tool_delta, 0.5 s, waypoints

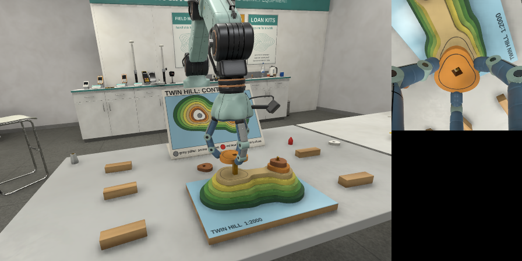R 78 194 441, 0 100 0, -70 0 -71, 50, tips 0 -33 146, 29 16 146, -29 16 146. Base. Camera 1128, -1 28 96, 100 5 0

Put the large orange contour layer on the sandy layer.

R500500531500500500485t500515495i481489492m519489492 B500500500
